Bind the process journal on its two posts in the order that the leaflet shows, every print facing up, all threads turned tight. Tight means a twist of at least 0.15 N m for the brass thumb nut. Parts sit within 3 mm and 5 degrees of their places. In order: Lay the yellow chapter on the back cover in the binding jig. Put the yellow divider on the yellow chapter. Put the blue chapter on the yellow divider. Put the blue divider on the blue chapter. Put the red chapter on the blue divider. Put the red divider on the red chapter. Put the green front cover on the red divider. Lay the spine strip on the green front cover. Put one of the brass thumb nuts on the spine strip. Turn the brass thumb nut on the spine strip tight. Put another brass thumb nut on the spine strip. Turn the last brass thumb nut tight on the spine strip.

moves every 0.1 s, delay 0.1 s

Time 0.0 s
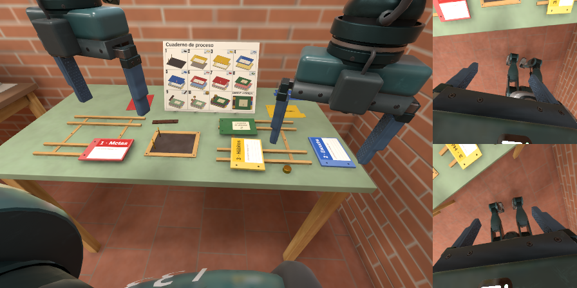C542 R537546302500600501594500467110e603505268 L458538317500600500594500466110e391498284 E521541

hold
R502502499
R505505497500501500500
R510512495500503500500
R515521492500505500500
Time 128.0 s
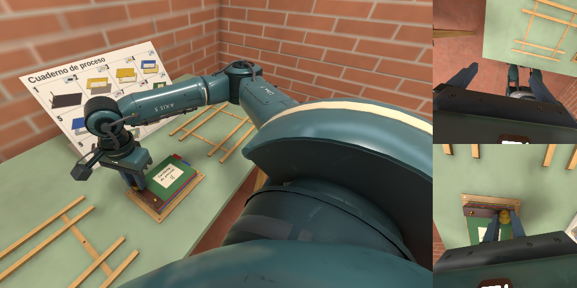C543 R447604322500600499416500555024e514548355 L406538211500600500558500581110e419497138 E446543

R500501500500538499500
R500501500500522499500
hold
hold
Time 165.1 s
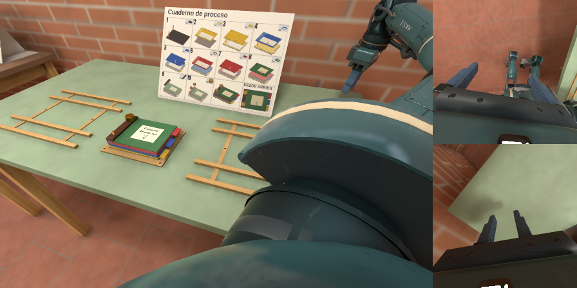C543 R603573399491599509430500429038e595531321 L406510211500600500558500581110e425486145 E446543

R461509539521500520500
R462503538521500521500e501525500 Le500500500
R465498535521499521500e499527500
R467494533521499520500
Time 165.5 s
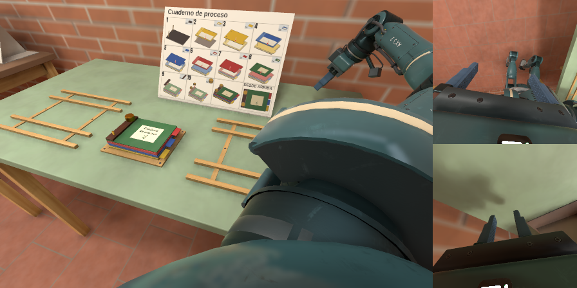C543 R586576415461584537430499429038e595541322 L406510211500600500558500581110e425486145 E446543

R474491526518500517500
R481490519514500513500
R488493512510500509500
R493496507506500506500
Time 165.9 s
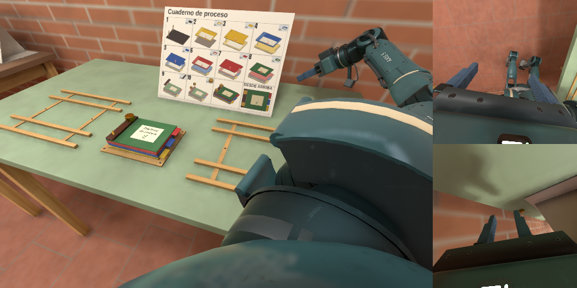C543 R575572426443561555431500428038e594548322 L406510211500600500558500581110e425486145 E446543

R498498503503500503500
hold
R500500500
hold
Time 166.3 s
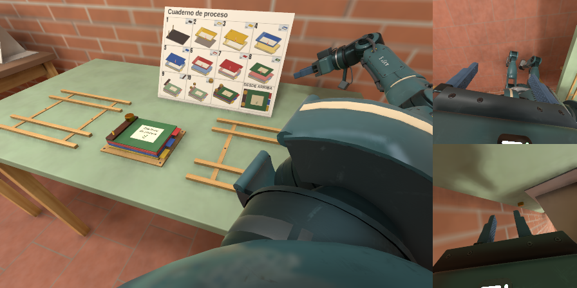C543 R574571427441558557430500428038e594549322 L406510211500600500558500581110e425486145 E446543

R499500500
R495501501500499500500
R490501504500497500500
R482502507500496500500
R476503510500496500500
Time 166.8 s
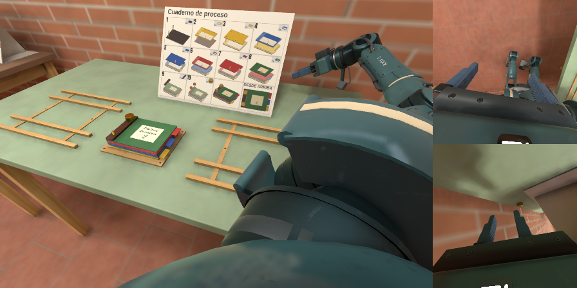C543 R570572428439558555433500426038e593548324 L406510211500600500558500581110e425486145 E446543

R470503513500496500500
R465503516500496500500
R463504516500496500500
R464504515500497500500
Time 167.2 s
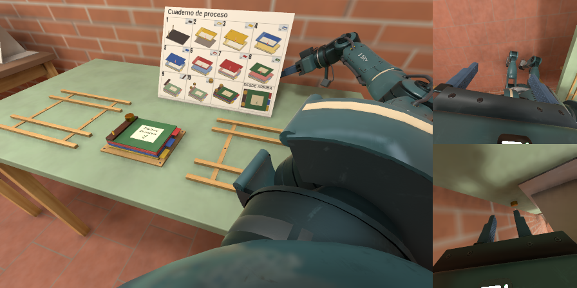C543 R557573434436558551437500422038e587546332 L406510211500600500558500581110e425486145 E446543

R467503514500497500500
R471503512500496500500
R478502510500496500500
R483502507500497500500
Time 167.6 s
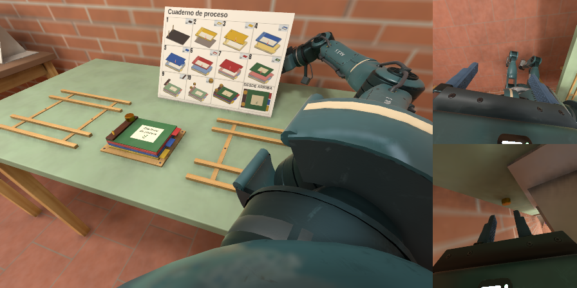C543 R543574439433558547442500419038e580543339 L406510211500600500558500581110e425486145 E446543

R489501505
R494501503
hold
R499500500
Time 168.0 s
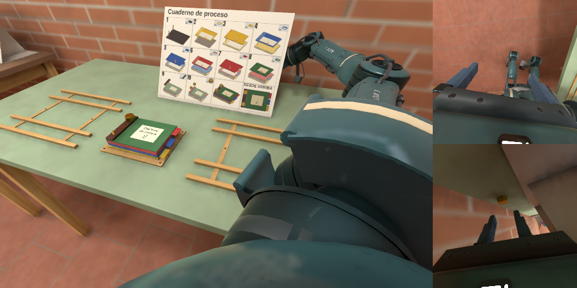C543 R539575441433558546443500418038e578542341 L406510211500600500558500581110e425486145 E446543

hold
hold
R496504503
R492509506501499500500
R490514507
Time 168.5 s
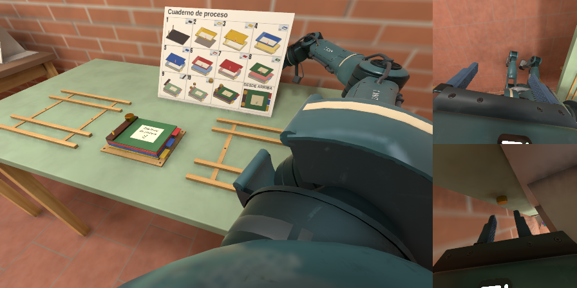C543 R537576442432557546444500417038e576541342 L406510211500600500558500581110e425486145 E446543

R491517507500500500500
R494517506
R497514504
R498510501
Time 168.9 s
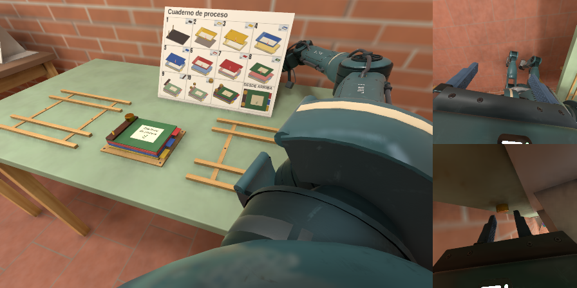C543 R534584445432557546444500417038e571540345 L406510211500600500558500581110e425486145 E446543

R500506500500500500481
hold
R500501500
hold
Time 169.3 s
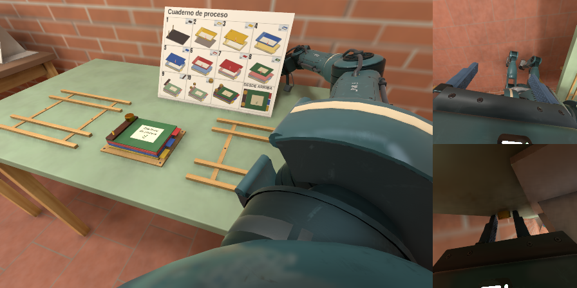C543 R534585445432557546444500417025e571540346 L406510211500600500558500581110e425486145 E446543

hold
hold
R500499500500500500494
R503493498
R507486495
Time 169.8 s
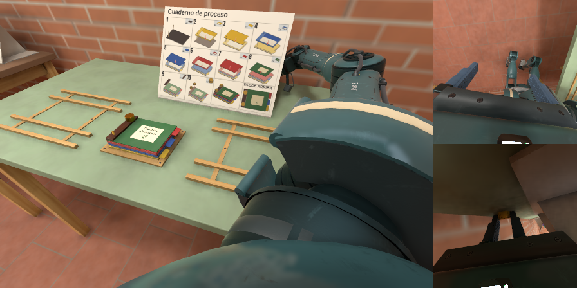C543 R534584444432557546444500417024e572540345 L406510211500600500558500581110e425486145 E446543

R509481493
R509480493
R508483494
R506489496
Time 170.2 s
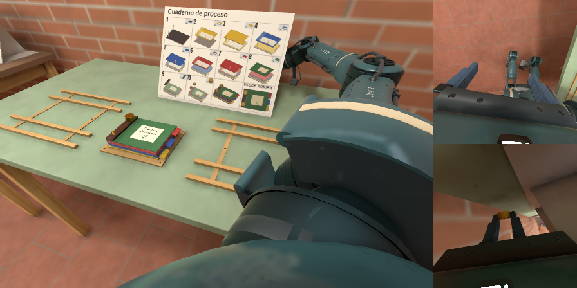C543 R538576442432557546444500417024e577541341 L406510211500600500558500581110e425486145 E446543

R502494498
hold
hold
hold
R505500499500502500500
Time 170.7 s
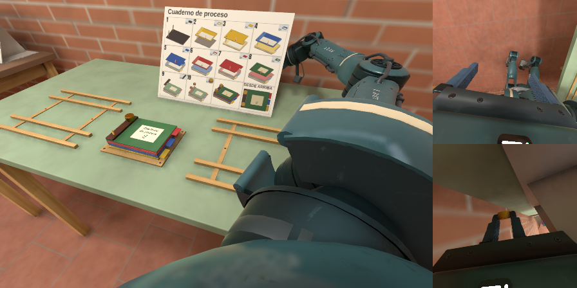C543 R539575441432557546444500417024e578542341 L406510211500600500558500581110e425486145 E446543

R511499496500503500500
R518498492500503500500
R524497489500503500500
R530497487500503500500
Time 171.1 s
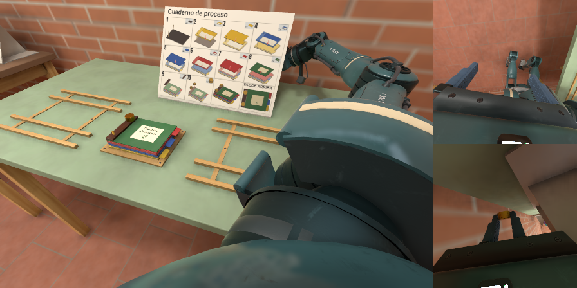C543 R545574439434557549440500420024e583543336 L406510211500600500558500581110e425486145 E446543

R535497485500503500500
R536496484500503500500e515508482
R536496484500503500500
R532496486500503500500
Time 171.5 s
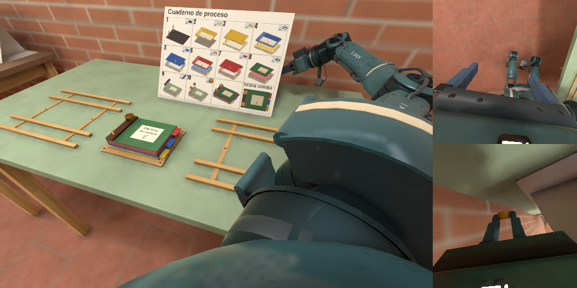C543 R560572433437557552437500423024e590546328 L406510211500600500558500581110e425486145 E446543

R528497487500503500500
R522498490500503500500
R518499492499503499500
R515503492495502496500
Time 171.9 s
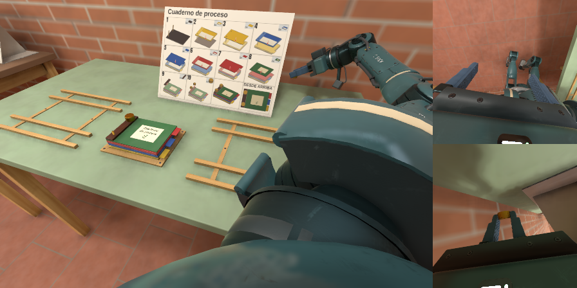C543 R572571428439558555433500426024e594546323 L406510211500600500558500581110e425486145 E446543

R515507488491501491500
R519509481486501485500
R527509473481501481500e501483499
R532506468479501480500e500481500 Le500499500
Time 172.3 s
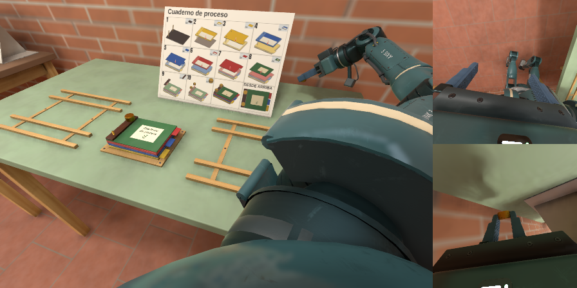C543 R582575419455579542431500427024e595540322 L406510211500600500558500581110e425486145 E446543

R534502466479501480500
R537497463479500479500
R537491463480500479500
R533488468483501482500
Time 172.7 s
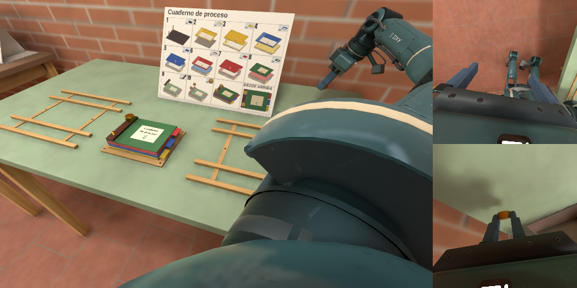C543 R596575406480596519431500428024e595530322 L406510211500600500558500581110e425486145 E446543

R526488474486501486500
R518491482490500491500
R511494489494500495500
hold
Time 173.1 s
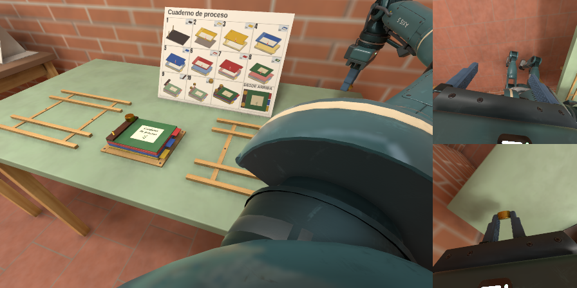C543 R606570396499600502430500428024e594525322 L406510211500600500558500581110e425486145 E446543

R501499499499500499500
R500500500
hold
hold
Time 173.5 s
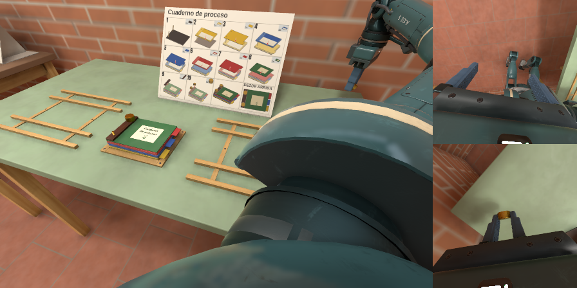C543 R607570396500600500430500428024e593525322 L406510211500600500558500581110e425486145 E446543

R500501500 L500501500
Re502500499 Le499498498
Re502497498 Le498495497
Re502493498 Le497493496
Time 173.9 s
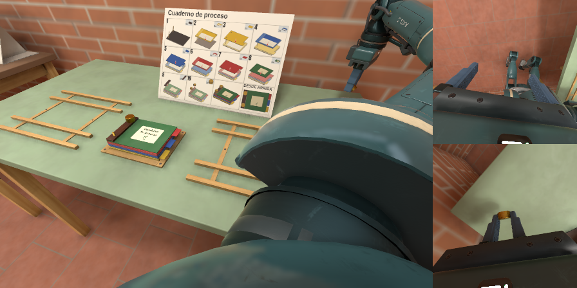C543 R607573396500600500430500428024e594527322 L406513211500600500558500581110e424487144 E446543

Re502490498 Le497492495
Re502488498 Le496491495
Re502487498 L500501500e496490495
Re502486498 Le496489495
